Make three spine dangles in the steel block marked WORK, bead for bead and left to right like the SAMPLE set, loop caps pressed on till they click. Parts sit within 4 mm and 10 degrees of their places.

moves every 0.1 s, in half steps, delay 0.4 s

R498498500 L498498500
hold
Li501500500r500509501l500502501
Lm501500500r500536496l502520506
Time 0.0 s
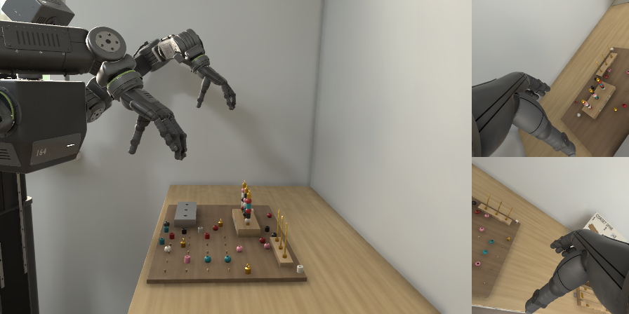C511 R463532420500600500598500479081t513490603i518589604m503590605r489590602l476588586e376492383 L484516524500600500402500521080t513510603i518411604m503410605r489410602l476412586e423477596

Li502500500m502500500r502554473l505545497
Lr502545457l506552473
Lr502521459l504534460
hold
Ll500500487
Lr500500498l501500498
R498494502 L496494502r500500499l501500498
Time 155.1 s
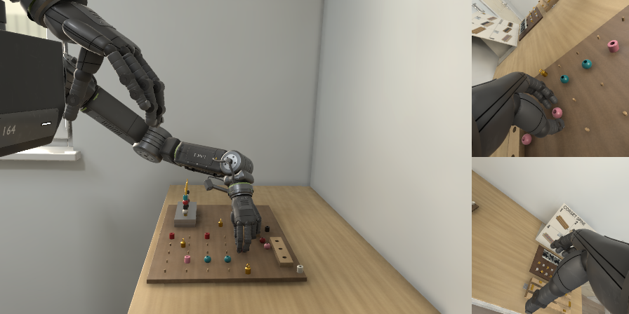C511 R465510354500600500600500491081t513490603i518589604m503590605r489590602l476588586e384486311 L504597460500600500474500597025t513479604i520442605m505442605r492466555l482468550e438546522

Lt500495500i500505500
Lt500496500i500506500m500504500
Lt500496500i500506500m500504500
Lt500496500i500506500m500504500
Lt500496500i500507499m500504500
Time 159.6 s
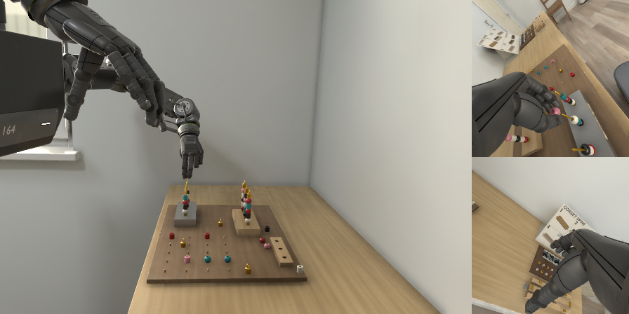C511 R465510355500600500600500491081t513490603i518589604m503590605r489590602l476588586e384486311 L464567516500600500475500597009t513473605i521452606m506450605r492465551l482467547e398497567

L498528498
L498536498
L498544498
L498546498
L498542500t500496499i499502499
L498526500t500499500i500501500m500501500
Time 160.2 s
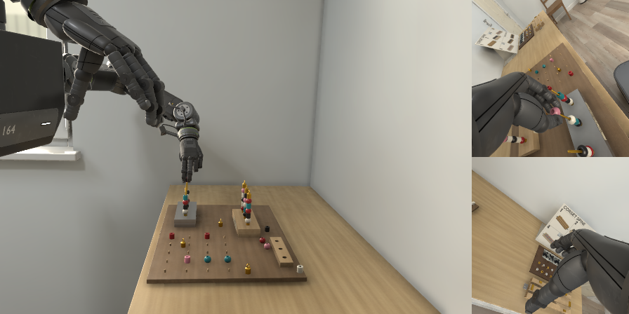C511 R465510355500600500600500491081t513490603i518589604m503590605r489590602l476588586e384486311 L464571516500600500475500597009t513473605i521452606m506450605r492465551l482467547e399499567

Lt500501500i500499500m500499500
Lt500501500i500499500m500498500
Lt500502500i500498500m500497500
Lt500502500i500497500m500497500
Lt500505500i500493500m500495500r500500501l500500501
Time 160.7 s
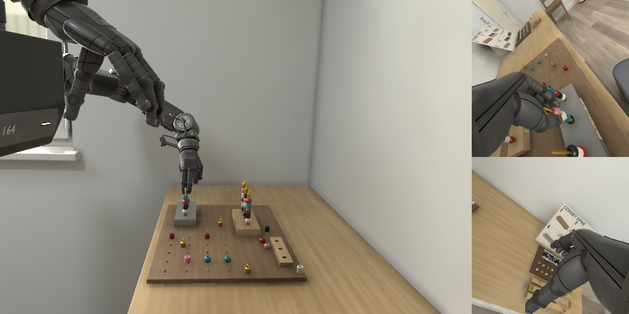C511 R465510355500600500600500491081t513490603i518589604m503590605r489590602l476588586e384486311 L464579516500600500475500597010t513473605i520451606m506450605r492465551l482467547e399506567

Lt500503499m500497500r500500502
Li499496499m500498500r500501502l500501502
Lr500501502
Lr500500502l501500502
Lt500499500r500500502
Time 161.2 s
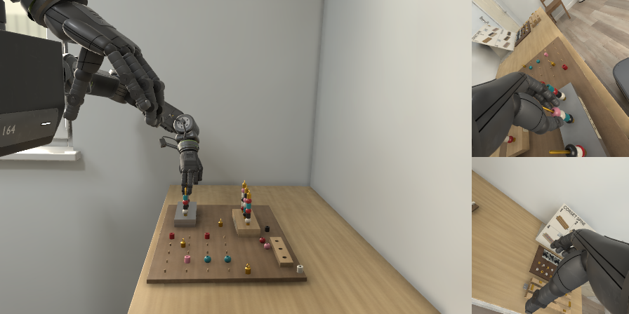C511 R465510355500600500600500491081t513490603i518589604m503590605r489590602l476588586e384486311 L464580516500600500475500597017t512476605i521447606m506446605r492465551l482467547e399506567

hold
Ll500500501
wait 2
L498482500
L498462500t500501500m500499500
L498426498500498500500
L503404492500496498500
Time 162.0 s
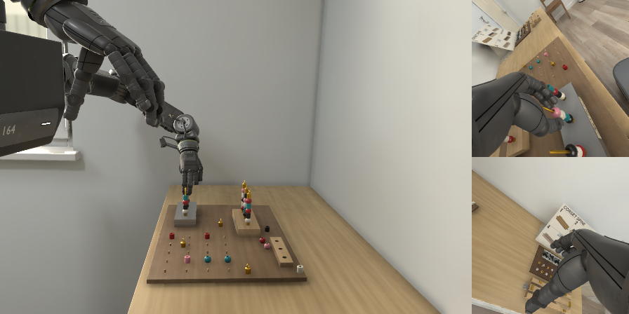C511 R465510355500600500600500491081t513490603i518589604m503590605r489590602l476588586e384486311 L464580516500600500475500597021t512477604i520443605m506444605r492466555l482467550e399506567

L528418462502490498500
L556452431501486496500e535586486
L581492407501480496500
L594516398503480494500
L597530391503478494500
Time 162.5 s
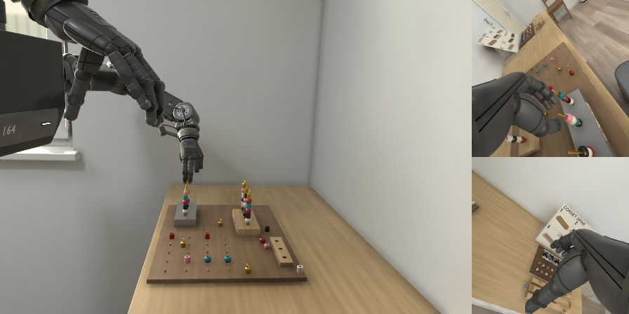C511 R465510355500600500600500491081t513490603i518589604m503590605r489590602l476588586e384486311 L465568515501600500474500596022t512478604i520443605m506443605r492466555l482467550e399499567

L595534390503480492500
L593536388503480492500
L593536388503480492500
L593538390503480492500
L593538390505480491500
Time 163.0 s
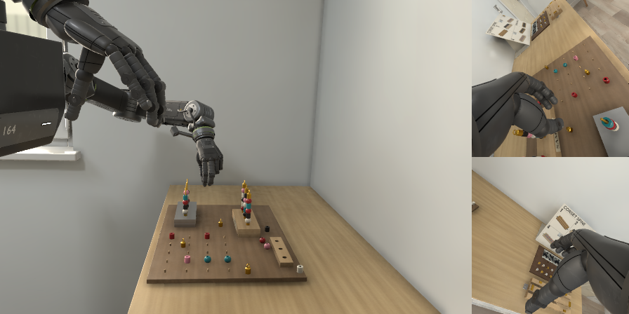C511 R465510355500600500600500491081t513490603i518589604m503590605r489590602l476588586e384486311 L480567499502600502463499593022t512478604i520443605m506443605r492466555l482467550e410522561

L593538392505480491500
L593538390505480491500
L593538392503480492500
L591538390503480492500
L591540392503480492500
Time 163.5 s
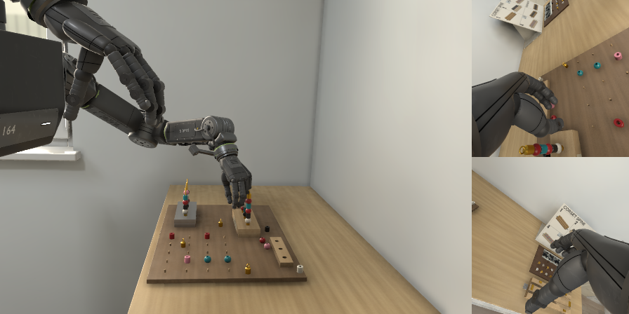C511 R465510354500600500600500491081t513490603i518589604m503590605r489590602l476588586e384486311 L500575477506600505450499586022t512478604i520443605m506443605r492466555l482467550e429539541

L591540392505482491500
L590538396505482491500
L583536405505484491500
L562538430503486492500
L541538457
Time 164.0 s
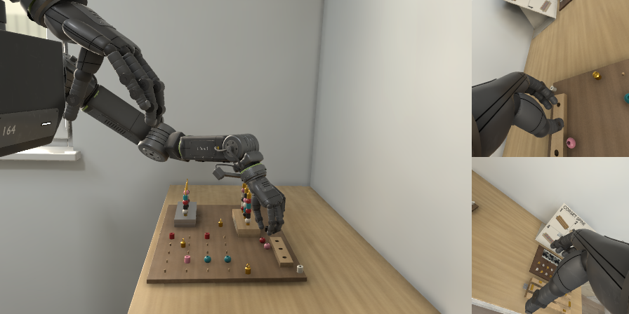C511 R465510354500600500600500491081t513490603i518589604m503590605r489590602l476588586e384486311 L519583455508599508438499578022t512478604i520443605m506443605r492466555l482467550e443543515

L520528481
hold
L500506502
hold
hold
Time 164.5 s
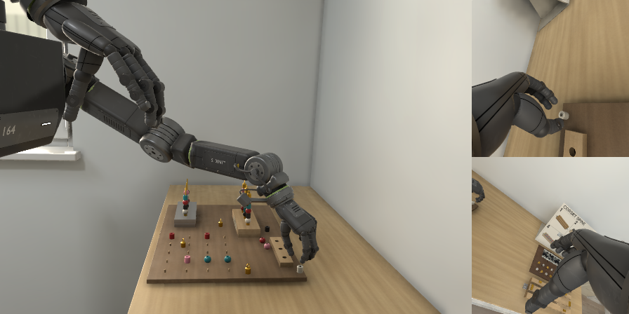C511 R465510354500600500600500491081t513490603i518589604m503590605r489590602l476588586e384486311 L536591436511599512430500571022t512478604i520443605m506443605r492466555l482467550e452537488

hold
hold
L497498504
L497498506
L495498507
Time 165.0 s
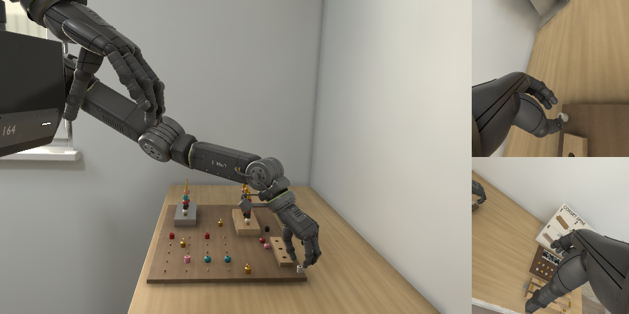C511 R465510354500600500600500491081t513490603i518589604m503590605r489590602l476588586e384486311 L537593436512599512430500571022t512478604i520443605m506443605r492466555l482467550e452536484

hold
hold
hold
L499510504
L501520506
L503528508
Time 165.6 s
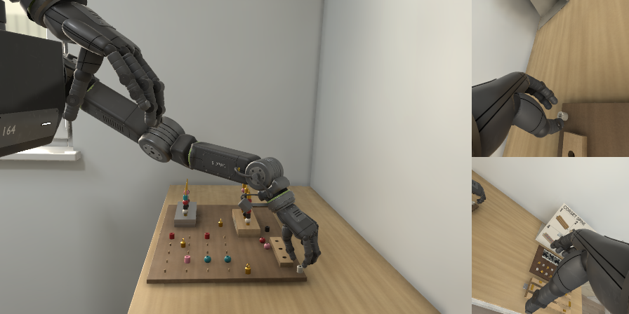C511 R465510354500600500600500491081t513490603i518589604m503590605r489590602l476588586e384486311 L537593437512599512430500571022t512478604i520443605m506443605r492466555l482467550e452537485

L503528508502498500500
L501520506
L499510504
hold
Lt500498500i500501500m500503500
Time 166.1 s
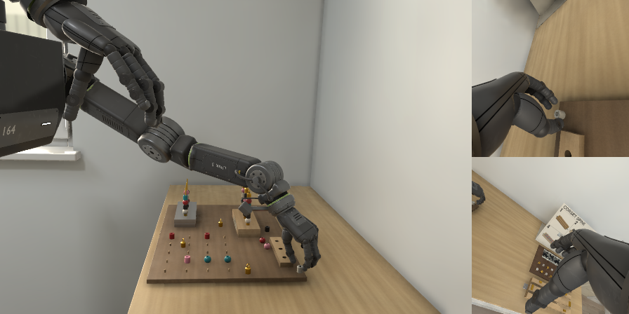C511 R465510354500600500600500491081t513490603i518589604m503590605r489590602l476588586e384486311 L537595437512599512430500571022t512478604i520443605m506443605r492466555l482467550e452536483

Lt500496500i500503500m500505500
hold
Lt500496500i500504500m500505500
Lt500497500i500504500m500505500
Lt500497500i500504500m500505500
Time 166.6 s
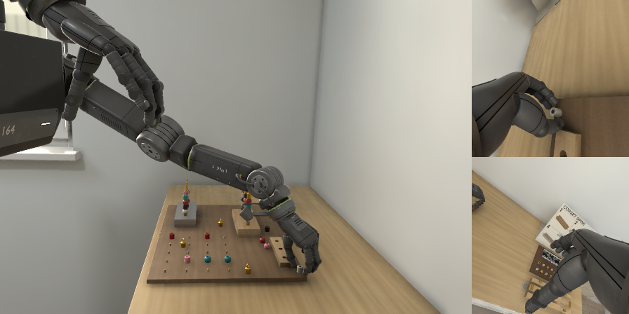C511 R465510354500600500600500491081t513490603i518589604m503590605r489590602l476588586e384486311 L538598437512598513429500570021t512478604i520444605m506444605r492466555l482467550e452535481

Lt500497500i500505500m500505500
Lt500497500i500505500m500505500
Lt500497500i500505500m500505500
Lt500496500i500506500
Lt500498499i500503499m499501499
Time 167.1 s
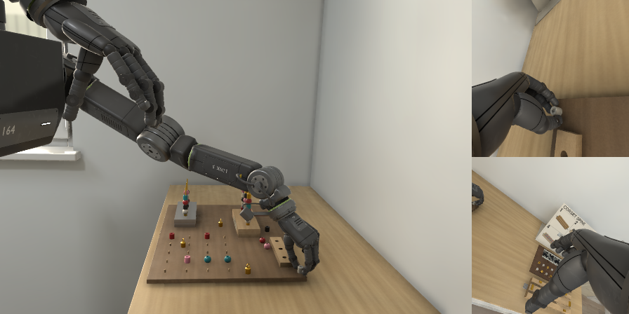C511 R465510354500600500600500491081t513490603i518589604m503590605r489590602l476588586e384486311 L538598437512598513429500570010t513473604i520447605m506452605r492466555l482467550e452535481

Lt501496499m499501499r500500498l500500498
Lt501494498i499505498m500503499
Lr500500497
Lm500503499l500500498
hold
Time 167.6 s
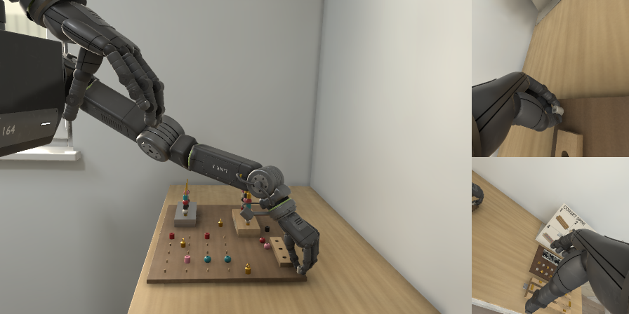C511 R465510354500600500600500491081t513490603i518589604m503590605r489590602l476588586e384486311 L538597437512598512429500570004t512471605i520450606m506457605r492466555l482467550e452535481

Lr499499499
hold
hold
L493486505t501495499m500500501r500500499l500499499
L489468509500502500500
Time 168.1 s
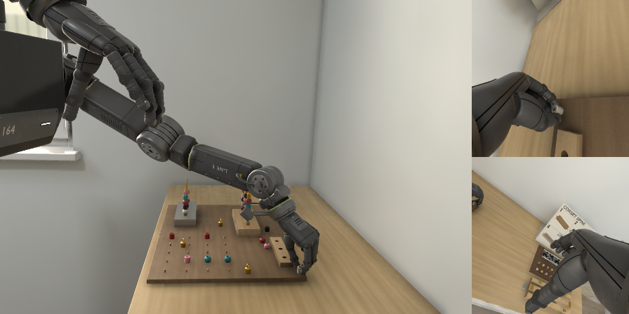C511 R465510354500600500600500491081t513490603i518589604m503590605r489590602l476588586e384486311 L538598437512598513429500570002t513469604i520450606m505459605r492466552l482467547e452535481

L475442529498504500500
L456424554498508502500
L437414576498510502500
L424410590499512504500
L419414599497512504500m500501499e467502639
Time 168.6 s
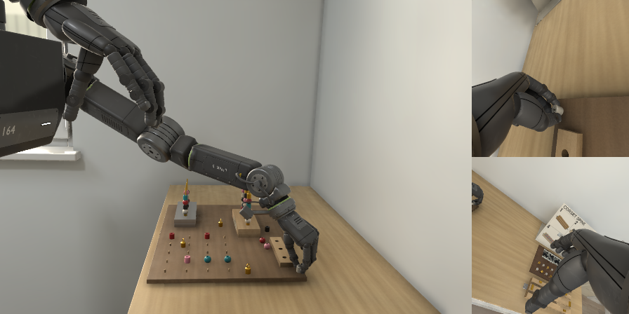C511 R465510354500600500600500491081t513490603i518589604m503590605r489590602l476588586e384486311 L538597438512598513429500570002t513470604i520450606m505459605r491466551l482466546e452536483

L416422603497512506500
L412438607497514506500
L409452610499514506500
L405468614499514506500
L404480619499512506500
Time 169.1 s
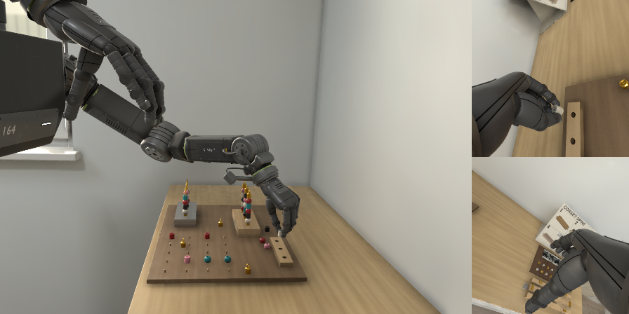C511 R465510354500600500600500491081t513490603i518589604m503590605r489590602l476588586e384486311 L528582449512599511433500574002t512469604i521450606m505459606r492466551l482466546e447541509

L404488619497512506500
L404492619497512506500
L404492619497512506500
L404494619499514506500
L404494619499514506500
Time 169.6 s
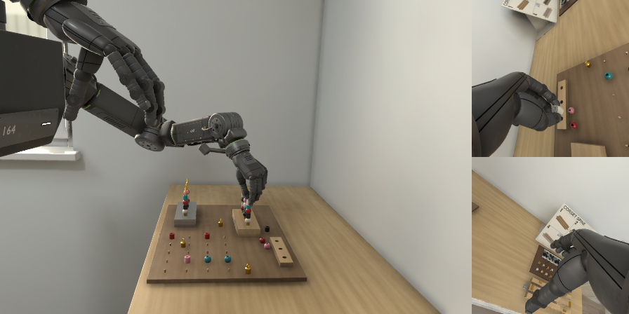C511 R465510354500600500600500491081t513490603i518589604m503590605r489590602l476588586e384486311 L508570473511599508440500580002t512469604i521450606m505460605r492466551l482466546e434539535

L404494619499512504500
L404492619497512504500
L404492617497512504500
L409490612497512506500e443304529
L416490605499510504500e457326507
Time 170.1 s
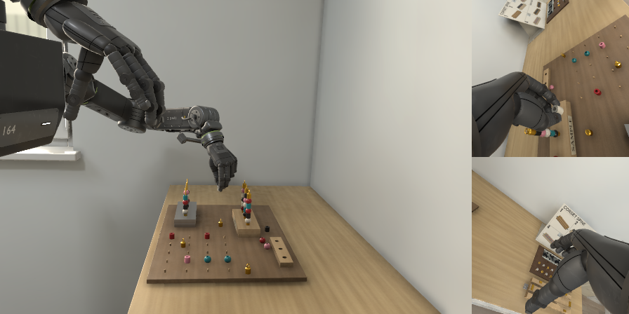C511 R465510354500600500600500491081t513490603i518589604m503590605r489590602l476588586e384486311 L489569497509599506448500585002t512469604i521450606m505460605r492466551l482466546e413528557

L434492589500508502500
L450492569500504502500
L469496544
hold
hold
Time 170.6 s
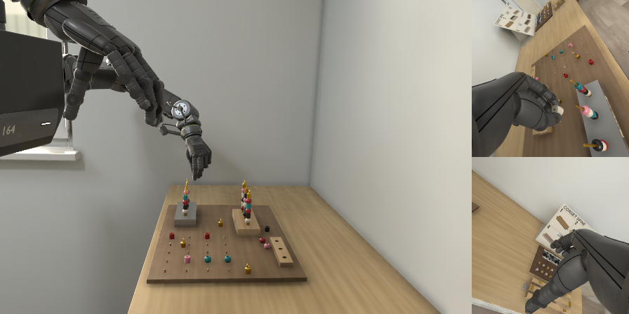C511 R465509355500600500600500491081t513490603i518589604m503590605r489590602l476588586e384486311 L470568520506600503456500590002t512469604i521450606m505460605r492466551l482466546e398493567

hold
hold
hold
hold
Lt502495499i499506499
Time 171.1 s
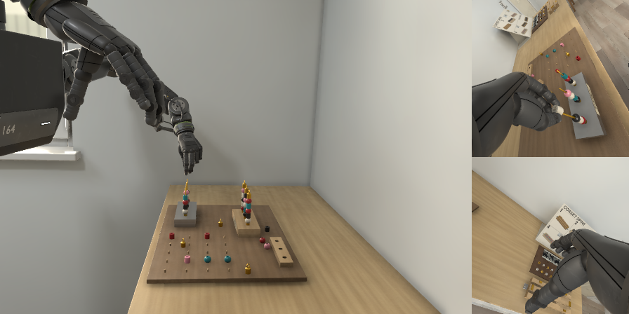C511 R465510355500600500600500491081t513490603i518589604m503590605r489590602l476588586e384486311 L463567529505600503457500590002t512469604i521450606m505460605r492466551l482466546e393484567

L498500496
hold
hold
hold
hold
L498506502
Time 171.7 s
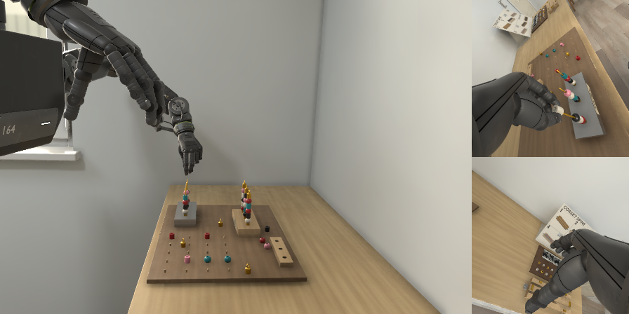C511 R465510355500600500600500491081t513490603i518589604m503590605r489590602l476588586e384486311 L463567529505600503457500590002t513470605i521450607m505460605r492466551l482466546e393484567

L500514504
L500520504
L500526502
L498534500
L498544500
L498546500
L498540500t502496499i499504498
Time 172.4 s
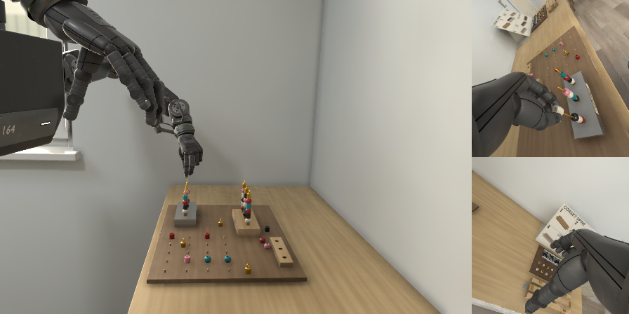C511 R465510355500600500600500491081t513490603i518589604m503590605r489590602l476588586e384486311 L464569529505600503457500590002t513470605i521450607m505460605r492466551l482466546e394485567

L498524500t501499500i500501500
Lt500501500i500499500
Lt500501500i500499500m500499500
Lt500502500i500498500m500498500
Lt500502500i500497500m500497500
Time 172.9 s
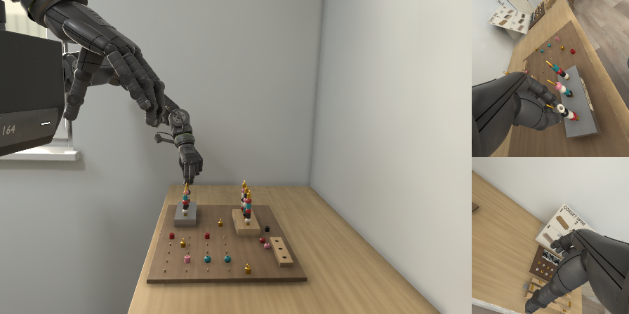C511 R465510355500600500600500491081t513490603i518589604m503590605r489590602l476588586e384486311 L464577529505600503457500590002t513470605i521450606m505460605r492466551l482466546e396491567

Lt500505499i499495499m500492500r500500501l500500501
Lt500505499m500487500r500500502
Lt500503500i499498499m500489501r500500503
Lr500500502l500500501
Li500501500r500500502l500500501
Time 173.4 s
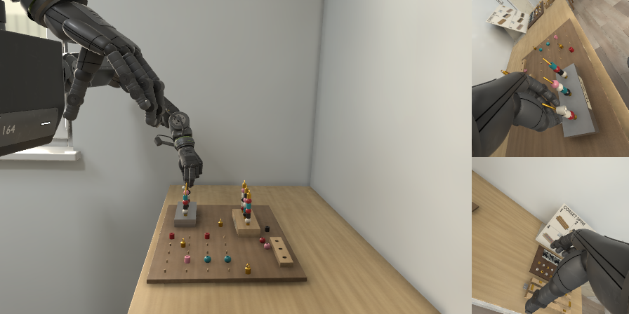C511 R465510355500600500600500491081t513490603i518589604m503590605r489590602l476588586e384486311 L464579529505600503457500590005t513472605i521448607m505459604r492466551l482466546e396492568

Lm500499500l500500501
Ll500500501
Lr500500501
hold
Ll501500501
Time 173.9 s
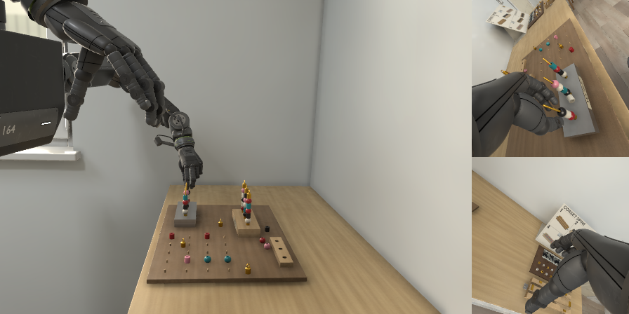C511 R465510355500600500600500491081t513490603i518589604m503590605r489590602l476588586e384486311 L464579529505600503457500590018t513476605i520444605m505446605r492466553l481466547e396492568

hold
L498490500
L498474500l500501501
L500446498t500502500i500498500m500498500
L500416498498498500500
L521406487496494502500
L554418467495490505500
L590444447493486507500
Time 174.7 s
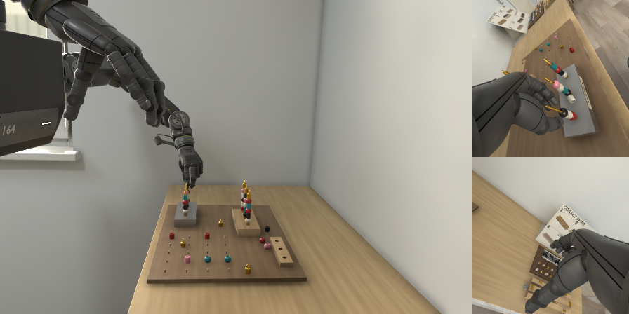C511 R465510355500600500600500491081t513490603i518589604m503590605r489590602l476588586e384486311 L464578529505600503457500590018t513476605i520445606m505446605r492466555l482466549e396491567

L611472438493480509500e556698493
L621488439493476509500
L625496438493474509500
L627496432493476507500
L628498424495478507500
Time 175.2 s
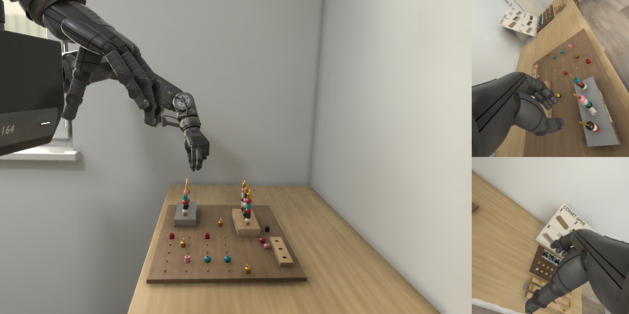C511 R464509354500600500600500491081t513490603i518589604m503590605r489590602l476588586e384486311 L468563526504600501455500589022t513478605i520443606m505444605r492466555l482467550e397489567

L627498420495480507500e626550412
L625498422495480507500e622524410
L622510429495480507500
L615530433495478507500
L594564444495480505500
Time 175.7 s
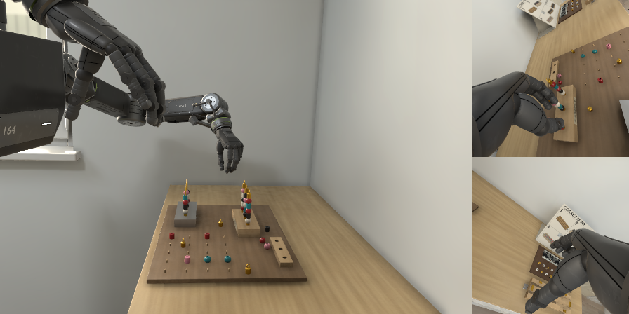C511 R465509355500600500600500491081t513490603i518589604m503590605r489590602l476588586e384486311 L496561512496600495440502580022t513478605i520443606m505444605r492466555l482467550e416527557

L564596460496484502500
L536620477498488502500
L515628492498490500500
L502616498
L496592499500496498500
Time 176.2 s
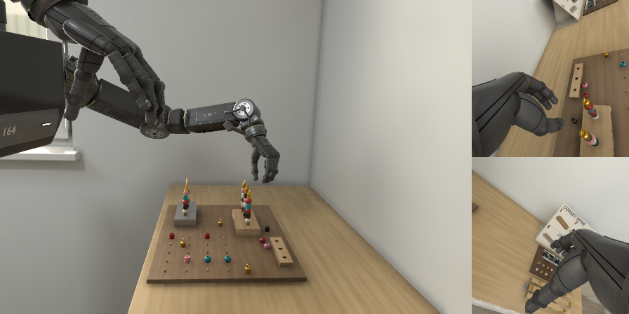C511 R465510354500600500600500491081t513490603i518589604m503590605r489590602l476588586e384486311 L520565498490599489429500570022t513478605i520443606m505444605r492466555l482467550e438531538

L494562499
L496534499
hold
hold
hold
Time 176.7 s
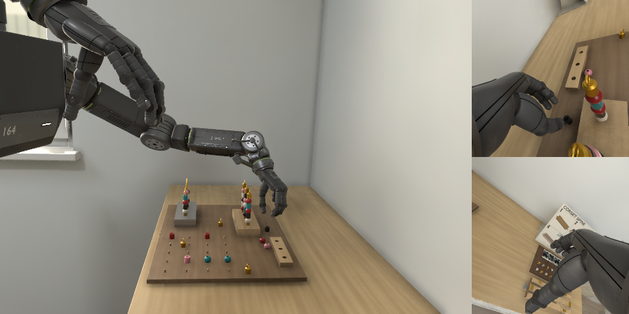C511 R465510354500600500600500491081t513490603i518589604m503590605r489590602l476588586e384486311 L525588495489598486424501565022t513478605i520443606m505444605r492466555l482467550e441538528

hold
hold
hold
hold
L498496502
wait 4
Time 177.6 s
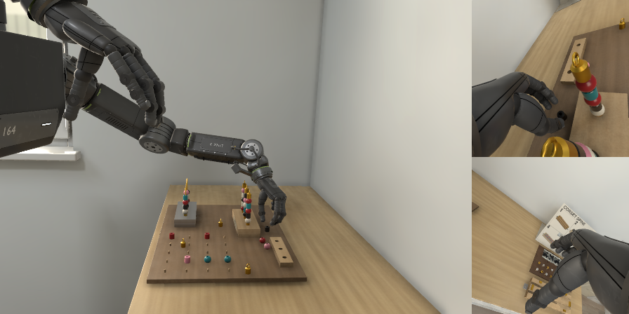C511 R465510354500600500600500491081t513490603i518589604m503590605r489590602l476588586e384486311 L525593494489599487424501565022t513478605i520443606m505444605r492466555l482467550e440540527

L498510498
L496520499
L494528497500498502500
L494530497
hold
L496510499
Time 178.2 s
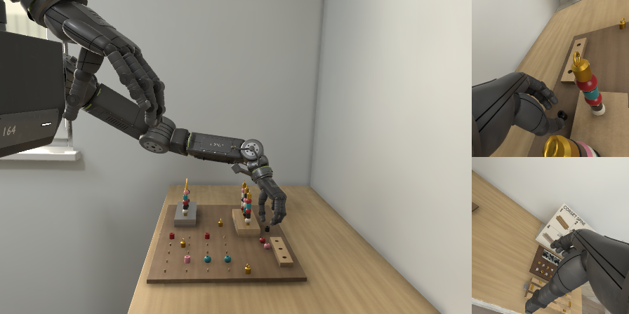C511 R465510354500600500600500491081t513490603i518589604m503590605r489590602l476588586e384486311 L525593495489599487424501565022t513478605i520443606m505444605r492466555l482467550e440540527

hold
Lt500495500i500504500m500503500
Lt500493500i500506500m500504501
Li500506500m500505501
Lt500494500i500506500m500505500
